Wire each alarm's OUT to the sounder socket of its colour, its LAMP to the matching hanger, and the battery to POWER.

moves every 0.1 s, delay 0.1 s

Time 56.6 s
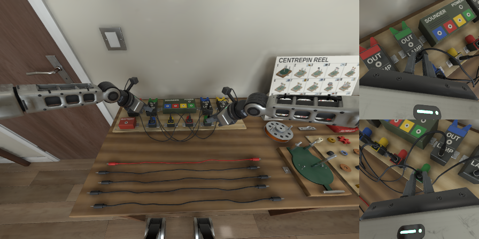C547 R535605347453577544569501573018e612537279 L462604364544577546572500431018e394536288 E500547

R511468489497497493500e505492493 L489468487497502506500e491478492
R512464488495495487500e503475496 L489463484494505512500e496484495
R514465486493492480500 L488465481491508519500e503471501
R513468485492490476500 L486470478489510523500e510464506
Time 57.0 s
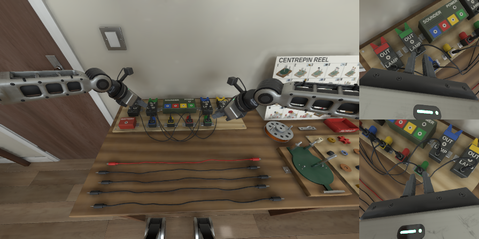C547 R539595343457581540567498575018e615531275 L458594361540581543571503429018e390530284 E500547

R514473483490489474500 L486473475488511525500
R515478481490489474500 L486478471488511525500
R515482479490489474500 L485483467488510525500
R516489477490490474500 L484490463488510525500
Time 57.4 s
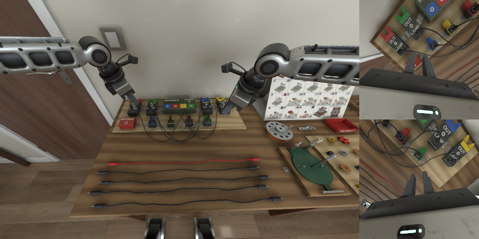C547 R545581335487596523550487585018e610519280 L452580349512596524555513418018e394517286 E500547

R517497475491490474500 L484498459488510526500e512482504
R518504472491490474500 L483505455488511526500e513485505
R518511469490490474500 L483512452488511525500e512491506
R517518467490489474500 L483520450488510525500e514497510
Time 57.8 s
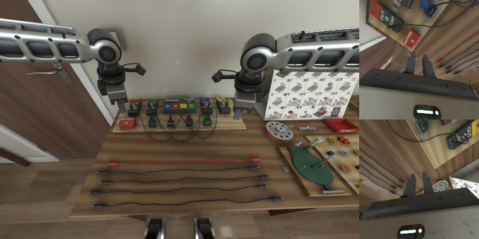C547 R551579326517598511533484593018e603512285 L445578334482598510539516409018e399509288 E500547

R517526465490489475500 L484527448488510525500e519503515
R516532464491490475500 L485532448488510525500e525510520
R515536464491490475500 L487536449489510524500e531519524
R512536466492491477500 L489537454490509522500e534526525
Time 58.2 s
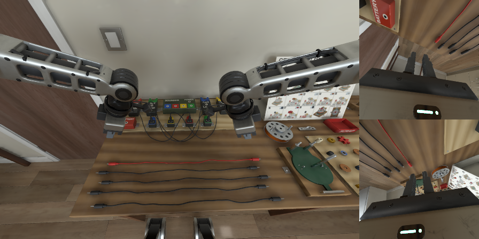C547 R559589309555583503510490599018e593514293 L437589310445583499517510402018e406510293 E500547

R509534469493493482500e467527520 L492535461491507518500e533531522
R506530474495495488500e472524515 L496530469494505512500e528529516
R503523481498497494500e485520508 L498523478497502506500
R500515487e495515503 L500515486
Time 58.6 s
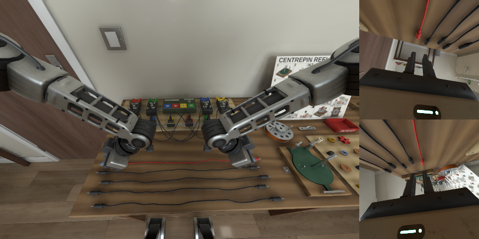C547 R564603296576565502498499600018e580524301 L434603293424565497504501400018e420522302 E500547

R500507494e497505501 L501508494
R500502498
L500500500500500499500
hold
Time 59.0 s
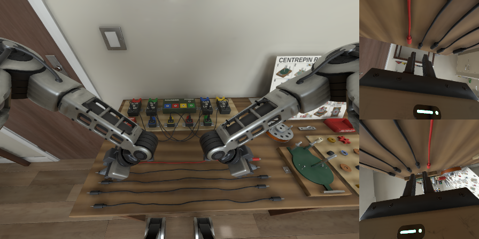C547 R564607293577564503497499600018e577528302 L434607290423564497504500400018e422526303 E500547

hold
R504506501499501500500 L495506500
R509512501499502500500 L491512500500501500500
R511515501 L489515500
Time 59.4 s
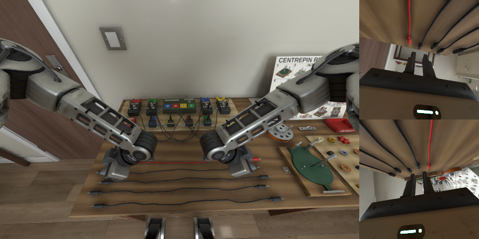C547 R564608293576564503497500600018e578528302 L434608290424564497504500400018e421526303 E500547

R510515501 L490514500
R508512500 L492512500
R506508500 L494509500
R503504500
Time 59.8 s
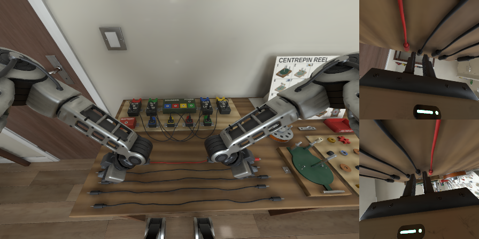C547 R569614293577564501498501600018e580532302 L429614290423564498503500400018e419530303 E500547

hold
L500500500
hold
R500500500500500500482 L500500500500500500482
hold
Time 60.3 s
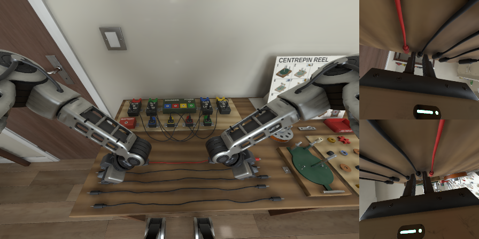C547 R569615293577564501498500600018e581532301 L428615290423564498503500400018e419530303 E500547

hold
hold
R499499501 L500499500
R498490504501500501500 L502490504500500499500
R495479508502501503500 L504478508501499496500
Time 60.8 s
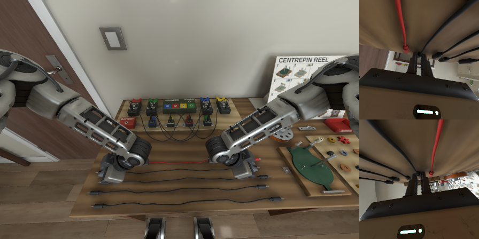C547 R569615293576564501498500600010e581532301 L428615290423564498503500400010e419530303 E500547

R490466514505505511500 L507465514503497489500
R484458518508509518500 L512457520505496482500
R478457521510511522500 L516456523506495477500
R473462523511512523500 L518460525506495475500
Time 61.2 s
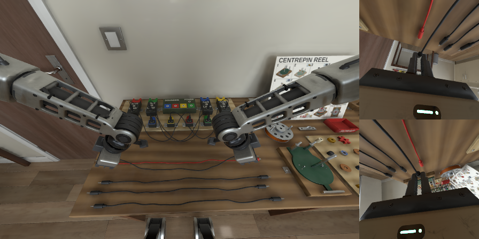C547 R564600300563578501508492599010e589521297 L432599297438578498508504400011e409518297 E500547

R469468526511512524500 L520467527506495475500e469483470
R466474527511512524500 L522473529506494475500e476490475
R465480528511512524500 L523479531507494475500
R463484530511512524500 L523484533507494475500
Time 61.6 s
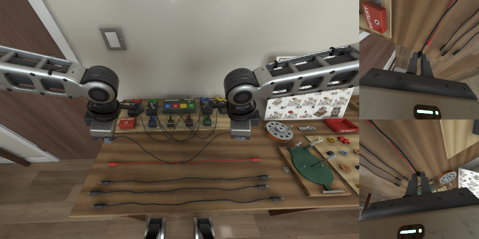C547 R550587311533594507530482594010e598513289 L441586308471596502519508402011e395509284 E500547

R462488533512512525500e504502497 L523488536507495475500
R463491536512512525500e504503498 L522491539507495474500
R464493540512512525500 L521493543507494474500
R465496543512511525500 L520495547507494474500
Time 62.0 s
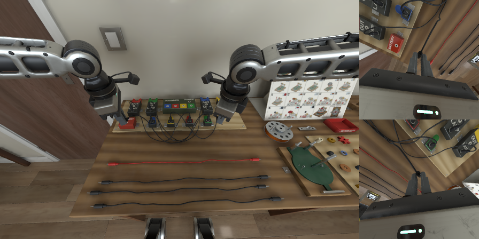C547 R537582323504598519550482585010e600514288 L450581322503600509528508404010e388513279 E500547

R468498547512511524500 L519497551507494475500
R470499551511512524500 L518499555507494475500e503519509
R473499555511512525500 L515500560507495475500e508521514
R479501557511511523500 L512500564506495476500e514524519
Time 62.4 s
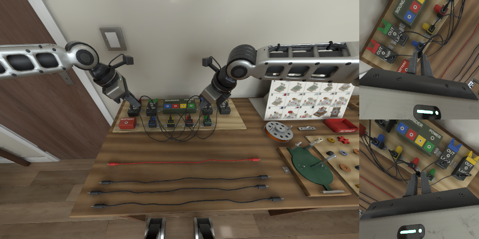C547 R521580346472588539571492570010e599521290 L459579346541588522540504408010e388521281 E500547

R486502553508507516500 L508501560505496483500e519521521
R491501545505504508500 L504502551503498491500e524515523
R495500533 L502501537
R498502522 L501501524
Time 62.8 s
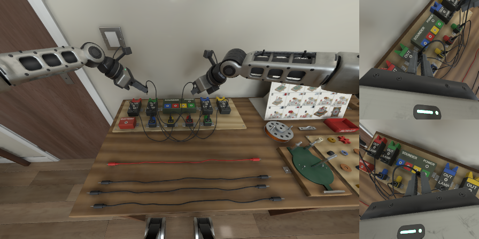C547 R516580367460576550578500562010e595527294 L461579370558576529544500410010e395528289 E500547

R500502511 L501501512
hold
hold
hold
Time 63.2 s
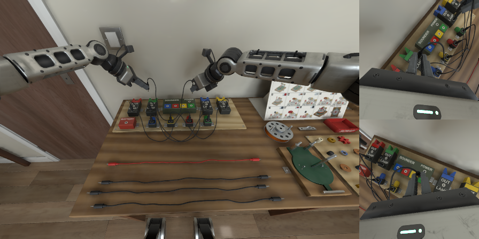C547 R516580371460576551578500562010e591529296 L462579375558576529544500410010e401530293 E500547

hold
R500500500
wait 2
R500505500 L500506500
R500511500500500501500 L499513500
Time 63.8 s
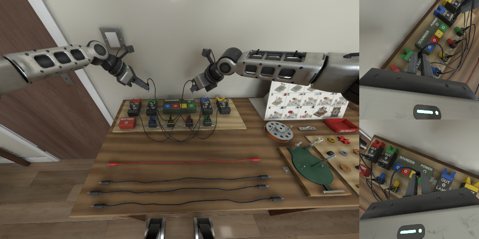C547 R516580371460576551578500562010e591529296 L462579375558577529544500410010e401530293 E500547

R500520500 L499523500
R500526500e496510502 L500530501
R500528500e495510503 L500533500
R500526500 L500530500500499500500
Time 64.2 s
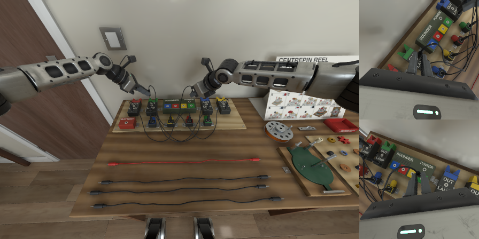C547 R516589371460576551578500562010e591532297 L461590375558577528544500410010e401535294 E500547

R500521500 L500524500
R500515500 L500517500
R500510500 L500512500
R500506500 L500509500
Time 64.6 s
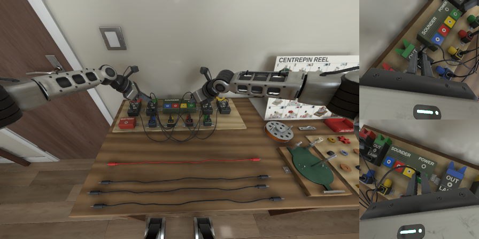C547 R516597371460576551578500562010e590536297 L461599374557577529545500411010e402540294 E500547

R500506500 L500506500
R501507500499500500500 L500507500
R500508500499499499500 L500509500500500501500e503500502
R500510500 L499512500499500502500
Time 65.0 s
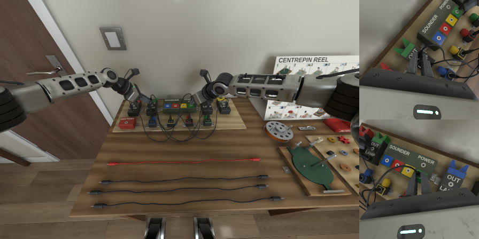C547 R516599372459576551578501562010e589537297 L462601375558576529545500411010e403542294 E500547

R500511499498500498500 L498513499498500503500
R500514499497500498500 L497518499498500504500
R501517499496500497500 L498519499497500504500
R501518499496500497500 L497522499497500505500
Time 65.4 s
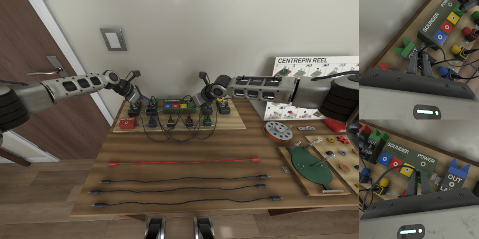C547 R516602372460577550578500563010e588539299 L462603376557577529545501411010e404542296 E500547

R500517499 L497524499
R501518499495500497500 L497525499496500505500
R501519499
R501519499496500498500
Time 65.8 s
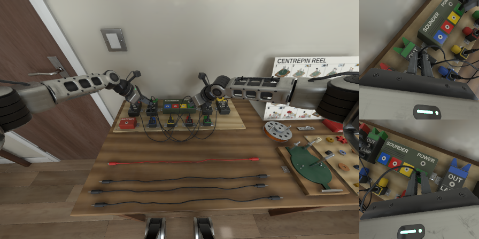C547 R516603373461578550578500562010e587540300 L461603376556577530545502411010e404543297 E500547

R500515499497500499500 L498522499497500503500
R500511499498500499500 L498518499498500502500
R500507499499500500500 L498513499498500501500
R500503500499500501500 L499509499498500500500
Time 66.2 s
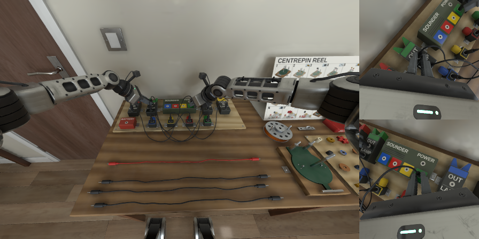C547 R516602372460577550578500562010e588540299 L461603376557576530545501411010e404543296 E500547

R499501500499500500500 L499507500
hold
L499507499499500502500
hold
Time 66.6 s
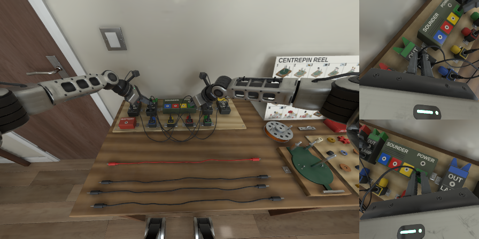C547 R516602372460577550578500562010e589539298 L461603375558576529545500411010e403543294 E500547

hold
L500501501500500500500
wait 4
L500500500
hold
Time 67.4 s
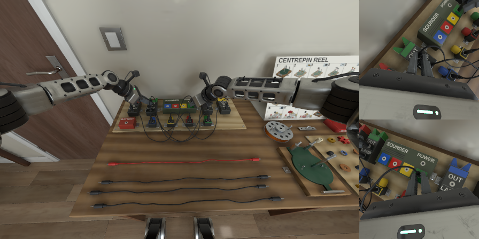C547 R516602371460577550578500562010e589539297 L461603375558576530545500411010e403543294 E500547

hold
hold
L500500500500500500510
L500500500500500500508
hold
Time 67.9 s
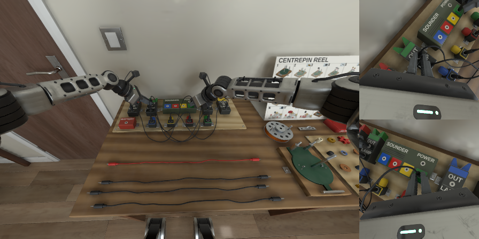C547 R516602371460577550578500562010e589539297 L461603375558576530545501411010e403543294 E500547

hold
L500500501
L501497501499501501500
L503493501
